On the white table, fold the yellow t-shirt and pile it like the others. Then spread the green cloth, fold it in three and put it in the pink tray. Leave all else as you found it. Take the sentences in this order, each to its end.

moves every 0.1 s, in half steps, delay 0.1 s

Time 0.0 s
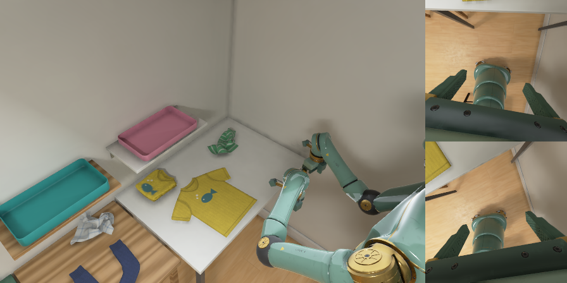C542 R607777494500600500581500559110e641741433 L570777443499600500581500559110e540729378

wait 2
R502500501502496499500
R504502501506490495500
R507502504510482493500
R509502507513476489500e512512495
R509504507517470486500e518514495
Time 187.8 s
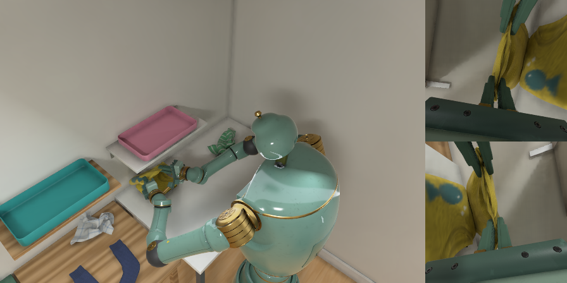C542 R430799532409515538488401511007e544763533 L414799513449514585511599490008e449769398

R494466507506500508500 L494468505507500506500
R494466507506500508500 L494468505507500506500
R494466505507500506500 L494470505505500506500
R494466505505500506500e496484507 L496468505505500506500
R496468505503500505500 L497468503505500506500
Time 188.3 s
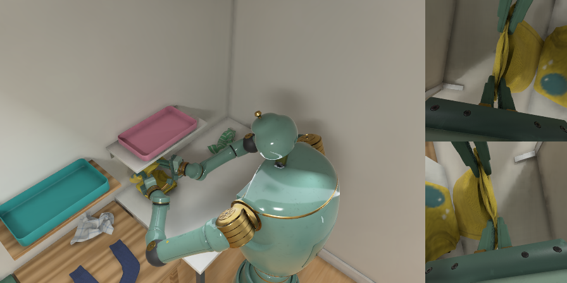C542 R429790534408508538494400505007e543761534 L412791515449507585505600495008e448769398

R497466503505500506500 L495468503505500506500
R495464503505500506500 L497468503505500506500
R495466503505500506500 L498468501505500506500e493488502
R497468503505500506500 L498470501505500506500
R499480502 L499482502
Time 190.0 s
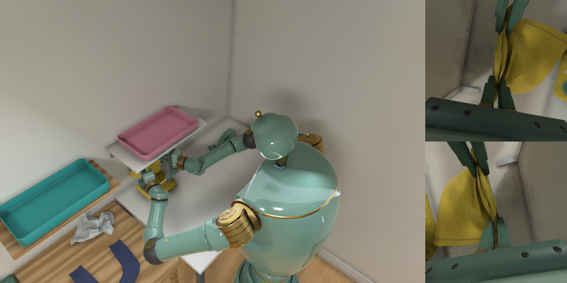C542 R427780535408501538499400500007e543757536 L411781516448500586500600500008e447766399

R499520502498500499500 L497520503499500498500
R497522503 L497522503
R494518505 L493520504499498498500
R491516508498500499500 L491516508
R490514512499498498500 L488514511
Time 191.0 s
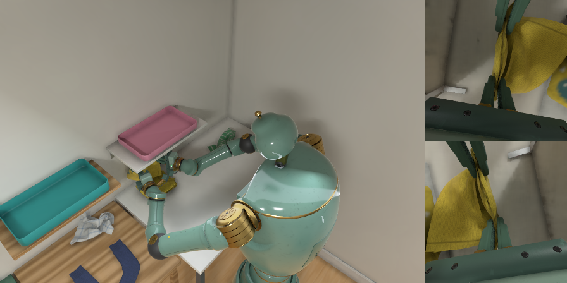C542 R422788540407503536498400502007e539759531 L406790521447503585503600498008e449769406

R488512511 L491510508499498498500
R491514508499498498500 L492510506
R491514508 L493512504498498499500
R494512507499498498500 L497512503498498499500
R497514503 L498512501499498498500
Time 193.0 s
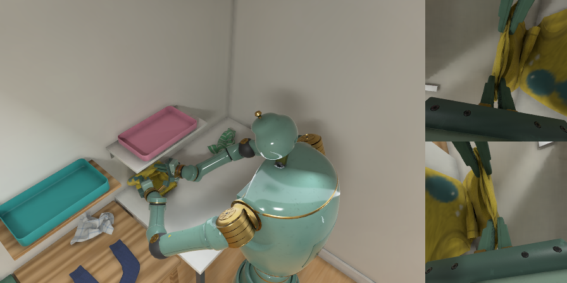C542 R424804537409517537486402511007e538762527 L408804519449517584513598488008e450770406

hold
hold
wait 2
R506504495498500499500 L506502495499500498500
R509510490497500497500 L511506491497500497500
R512512489497500497500 L512510489497500497500
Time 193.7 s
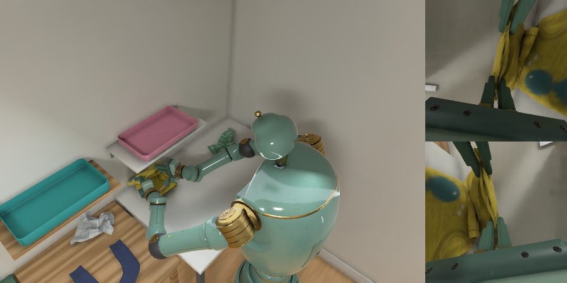C542 R425805537409518537486402512007e539763527 L409805518449518584514598488008e450770406

R514510487497500497500 L512510489497500497500
R514512487497500497500 L513510489497500497500
R512512489497500497500 L513510489497500497500
R512510489497500497500 L512510489
R513510489497500495500 L512510489497500497500
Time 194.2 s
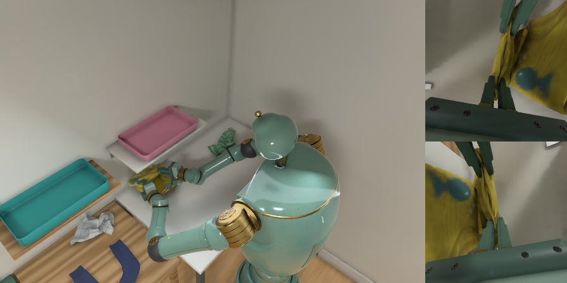C542 R428808534409522536483403515007e541764528 L412808515450522584517597485008e449770403

R513512489 L513510489497502495500
R514512487497502497500 L513510489497502495500
R514512487497502497500 L514512487497500497500
R514512487497500497500 L514510487497500497500
R514514487497500495500 L514512487497500497500
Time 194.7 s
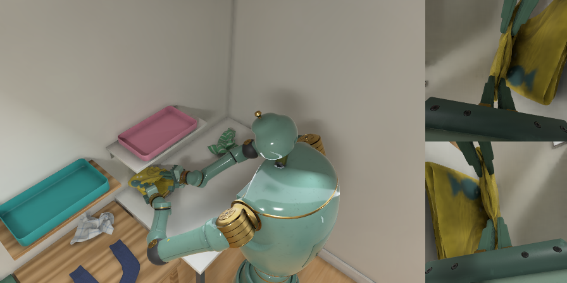C542 R431811531411525537480404518007e543766529 L415811513451526583520596482008e449770400

R513514489495502494500 L513512489497500497500
R514514487495502494500 L513512489495502494500
R516514488495502494500 L514512487495502494500
R516514488493502494500e503498505 L514512487495502494500
R515512485494502492500 L514512487495502494500
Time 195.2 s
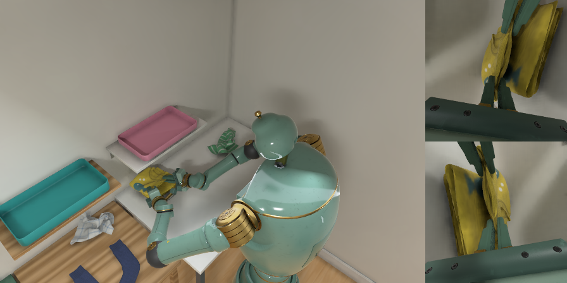C542 R435815528412531537476405522007e545768530 L419815509453531583524595478008e449769397

R514512487496502493500 L516512488495502494500
R516514488495502494500 L515512490
L508506494499500498500
R503502497
L501500498498500499500
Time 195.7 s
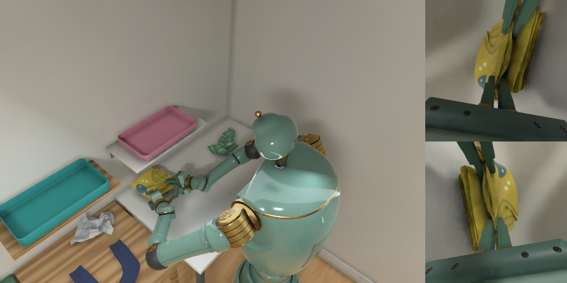C542 R439819525415537536471408526007e546768531 L422818507455535582527593475008e449769395

hold
hold
hold
R499494502500500500509 L499494502500500500508
R499490504500500500519 L499490502500500500518
R499494502 L498490501
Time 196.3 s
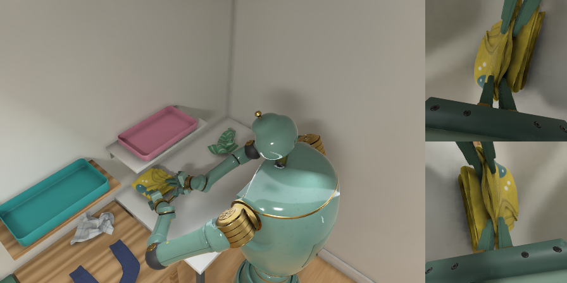C542 R438819525415537536471408526009e546768531 L422818506455536582528593474010e448769396

R499496502 L498492501
R502494499 L502494499
R506496493 L508496494
R512500489 L512500489
R515500485 L516500488
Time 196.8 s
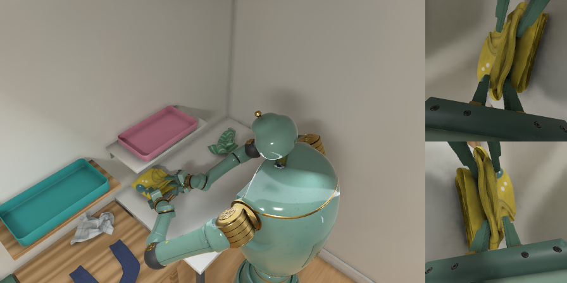C542 R439817525415537536471408526026e546767532 L422816506455536582528593474026e447767395

R517500484 L518500487
R519500485 L519500485
R520500483 L518500482
R520500483 L520500483e500498485
R517500484 L517498484
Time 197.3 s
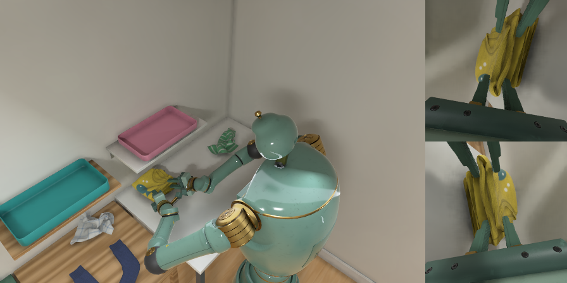C542 R443817521415537537471408526026e549770532 L426816503455536582528593474026e448768391

R515498485 L515496485
R514496487 L514496487
R514494487e505498506 L513494489
R513494489 L513494489
R514494487 L516494488
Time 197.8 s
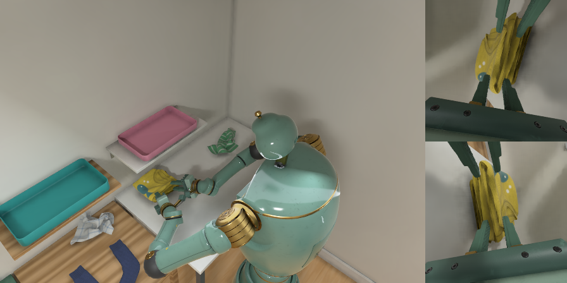C542 R447817517415537536471408526026e551771533 L431815499455536582528593474026e448768387

R517492486 L517492486
R517490486 L517490486
R517488486 L517488486
R517486486 L517488486
R517486484 L517486486502500501500
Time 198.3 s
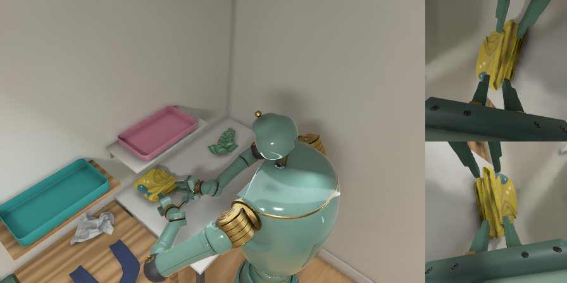C542 R452814513415537536471408526026e554772534 L435813495455536582528593474026e449767383

R517484484 L517484484
R517482484 L517482484
R517484486 L518482487
R511490491500500500500 L511488491
hold
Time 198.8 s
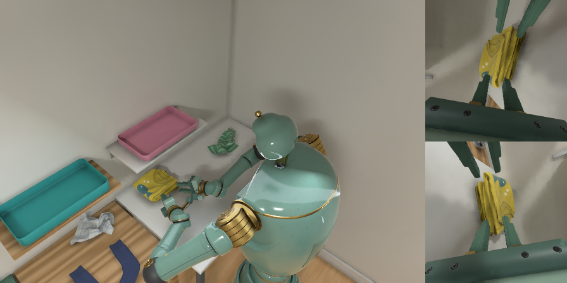C542 R456810509415537536471408526026e556773535 L440809491455536582527593475026e449766379

hold
hold
R513496506497502497500e505492510 L502494501505492491504
R528494512496504493503e515492519 L503490503508482479509
R532494518496504493500e521494521 L503490505509478476500
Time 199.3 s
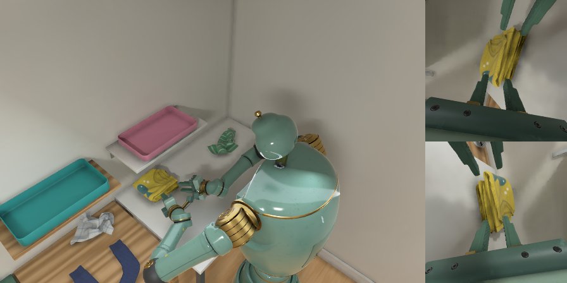C542 R458809510416539537470409528026e557773536 L440808490454536581533592478035e449766379

R532496520494504492500 L501490504511478476504
R532494520494506492500 L501490504510478478500e506514514
R532494518494506492500 L500490506509478477505
R534494520494506492500 L502492509511478476500
R534494520494504492504 L502494507511478476504
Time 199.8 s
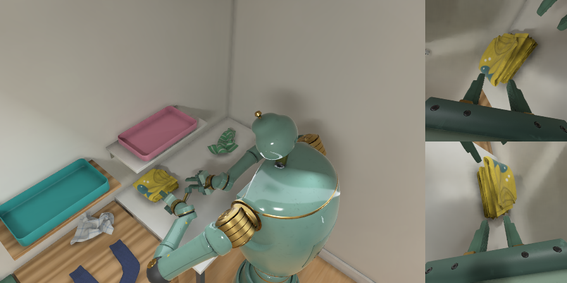C542 R467808515421548538464413534029e563772541 L440806492446540574556583495044e451771382

R534494520496504493500 L502494507511478476500
R534494520496506493500 L500494508509480477504
R533496522495506490500e522488519 L499498510509480477500
R533496522495504490503e521484521 L499498510511478476505
R533496522494504492500e524486517 L501498511511478476500
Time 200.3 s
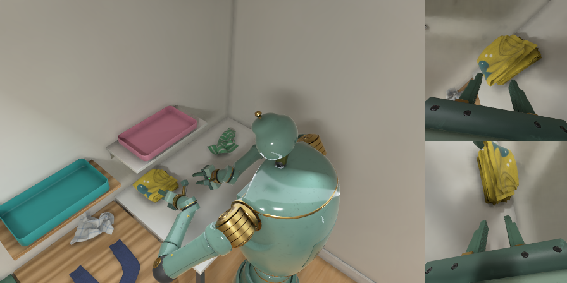C542 R477807520426556539459418540036e571770546 L440805495442546567572568516057e455776387

R533494524494506492500 L501498511509478477504
R535494525494506492500 L501498513509478477500
R533496524494506492500 L501500513511478476505
R533496524494504492500 L501500513511478476500
R535494525496504493504 L499500512511478476504e513514527
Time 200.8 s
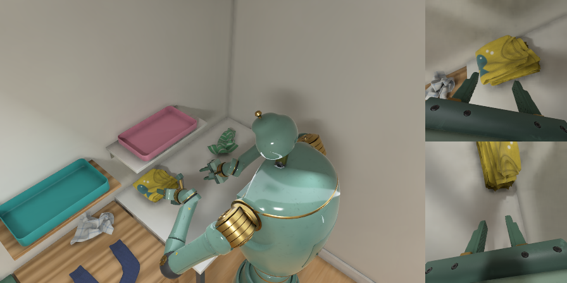C542 R486806527433563539455424547036e578766550 L440805498440553560579548537066e460782394

R536494525496506493500 L498500514510480478500
R534496526495506490500 L497500516509480477505
R534496526493502488500 L496502522509480477500
R536496527492498485500e529464521 L492502527510480480504
R536496527492498485500e529462521 L484504533509482482500
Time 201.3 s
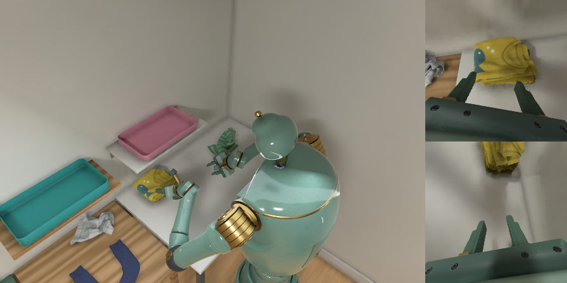C542 R495804534440571537450431552040e586762555 L439805503441561553578526556079e464786402

R536496527492498485500 L478506540507484481505
R538496528492498485500 L475506545508484479500
R537496529492498483500 L472506548508482479504
R537496529492498483500 L470508546509482482500
R537496529492498483500 L467508543509484482500
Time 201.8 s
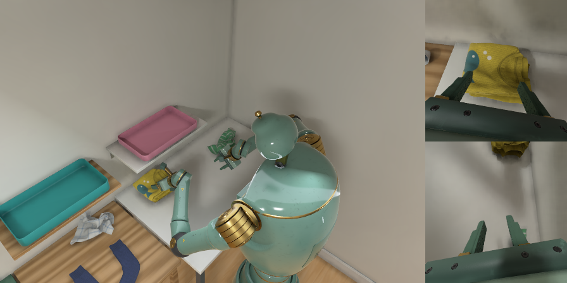C542 R505804542450582530440443556040e595753559 L432807515445568549571507570088e467785416

R537498529492500483500 L466506538505490489500
R537498529494502484500 L467504534
R535498529495504482500 L467504534
R535498529493504479500 L463504533e486468533
R535500529493504481500 L463506533
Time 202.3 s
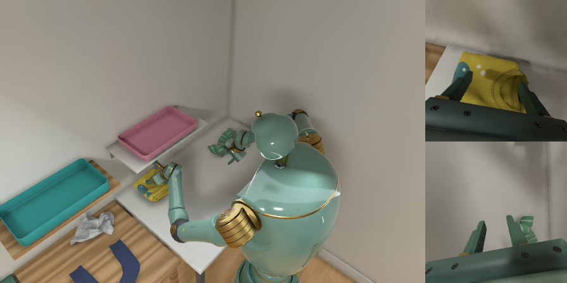C542 R515803550465590525433457560040e602746561 L423809525446570547566500575088e467779428

R535500525494504484500 L464506531
R522500517497502489500 L480502519
hold
R501498498
hold
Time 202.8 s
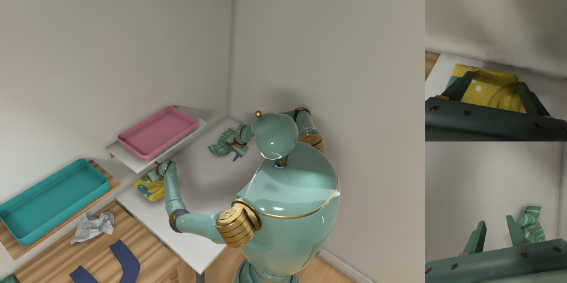C542 R521804555475594522430466562040e604743562 L417811531446570547566500575088e466773435

L498500499
L498502499
L496502501
L496502501
L496502501
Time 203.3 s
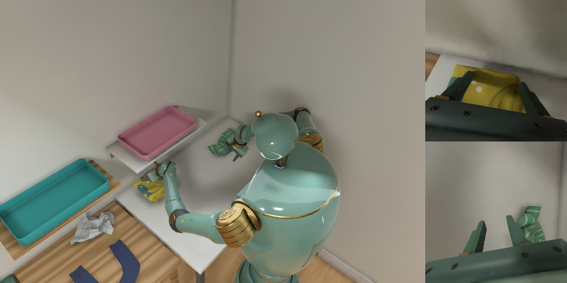C542 R521803554475594522430466562040e604743562 L417811531446570548566500575088e465773435

L496504501
L495504503
L498504501
L500506500
L501508498
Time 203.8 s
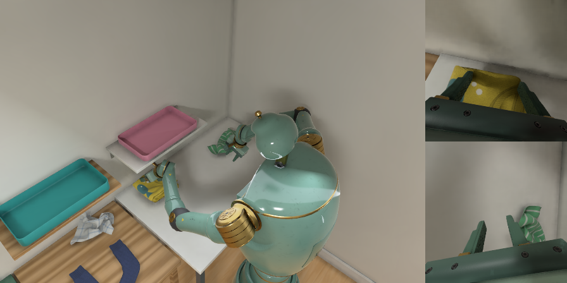C542 R521803554475594522430466562040e604743562 L415813531446570548566500575088e465772436

L501508498
L501508498
L502508501
L500508500
L501508498
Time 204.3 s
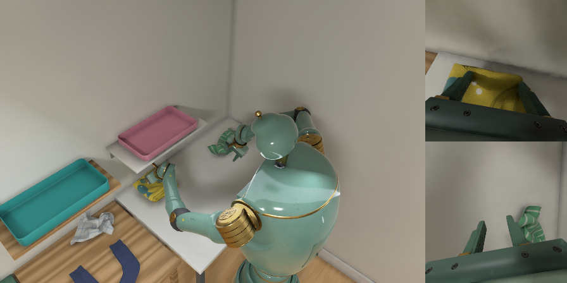C542 R521803554475594522430466562040e604743562 L416815531446570548566500575088e466773436

L501508498
L501510498
L500508500
L500508500
L501508498
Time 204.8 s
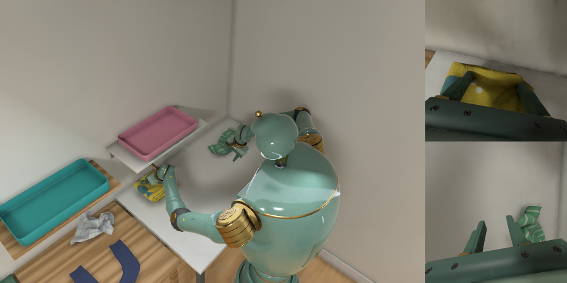C542 R521803554475594522430466562040e604743562 L415817531446570548566500575088e467773436

L501510498
L501512498
L500500500500500500500
L501498498
hold
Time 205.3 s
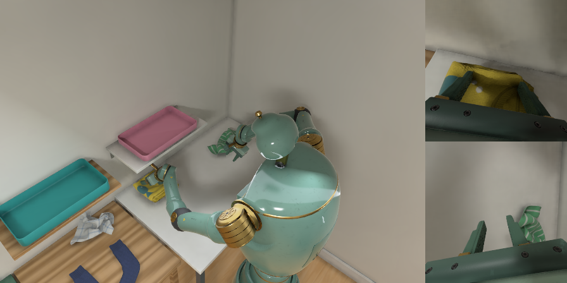C542 R521803554475594522430466562040e604743562 L415818531446569548567501575088e467773436

hold
hold
hold
L500484500
L500468500
L498464499
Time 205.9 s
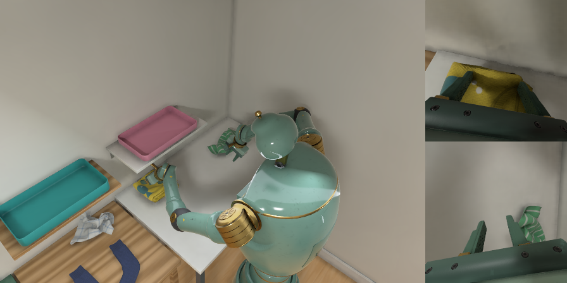C542 R521803554475594522430466562040e604743562 L415816531446569548567501575088e467773436

L501470498
L506478495
L513484489
L522488481
L530492475
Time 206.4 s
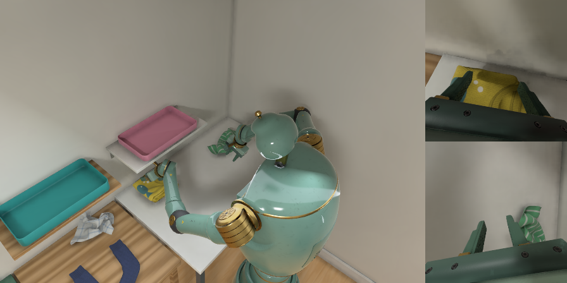C542 R521803554475594522430466562040e604743562 L417809530446569548567500575088e466774434

L535492471
L540492470
L540494468e507524469
L540494468501500498496e506522471
L540496470e512520474
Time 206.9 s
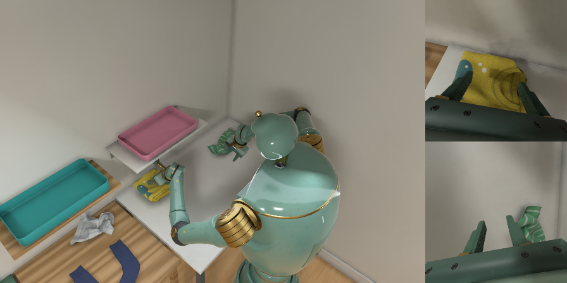C542 R521803554475594522430466562040e604743562 L427808522446569548567500574088e467781425

L537494473498500499497e514520479
L536494475e514518481
L539496474500498500496e516520480
L541494472501498498500
L541494472501500498497
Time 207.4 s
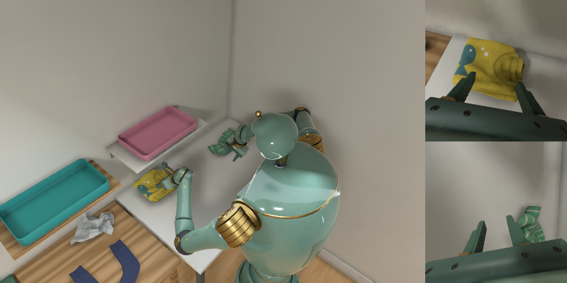C542 R521803554475594522430466562040e604742562 L437806515446570548567500575077e471787419

L541494474
L541496472498500499496
L543496473
L543496475
L525498484
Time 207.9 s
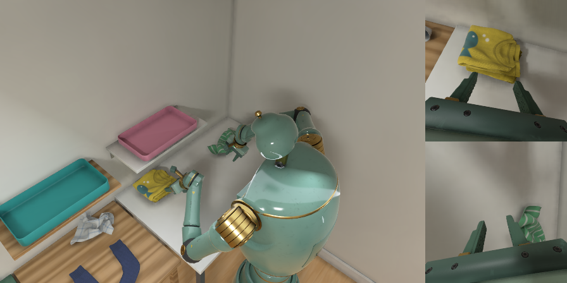C542 R521803554475594522430466562040e604742562 L449805507447570548567500574070e477792413

hold
hold
hold
R503494511498512501500 L511496497499500498500e501500504
R506490523493526504503 L523494494495500494497e509502507
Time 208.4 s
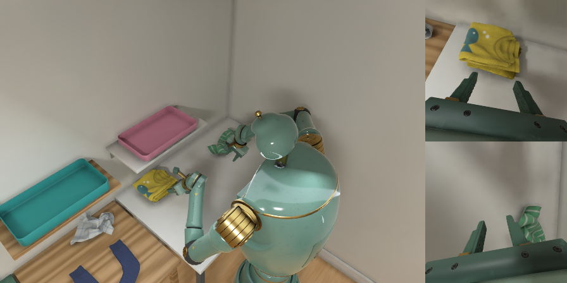C542 R521803555475594522430466563040e604743562 L451805505447571547567500575070e479793412

R507490527492530506500 L525492493495500494500
R507490525492530506500 L525492493495500494496
R507490527493532504500 L523492492493500494500
R505490526493532504503 L523494494493500494500
R505490524493530504500 L523494494495498494500
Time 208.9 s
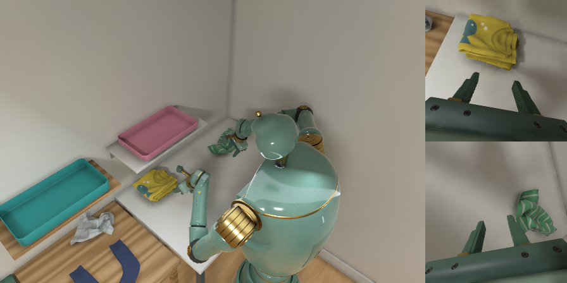C542 R523801562477595522453469583046e606741562 L458803504451576544567500574065e483794415

R507488527493530504500 L525492493495498494497
R507488527493530504500 L525492493493500494500
R505490526492530506503 L523494494493500494500
R505490526492530506500 L523494494495500494500
R507488527493530504500 L525492493495500494497
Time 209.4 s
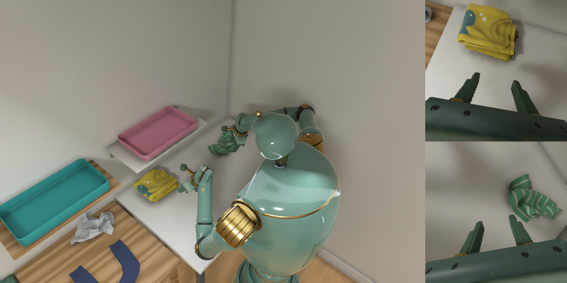C542 R524798569478595521478474594049e608739562 L464801502455580540567500575062e491796418

R507488525493530504500 L525492493493500494500
R505490524494530505503 L523492492493500494500e527502516
R505490524493530504500 L523492492495500494500e525502515
R505490526493530504500 L523494492495500494497e529500515
R505488526492530506500 L525494493493498494500e530498517
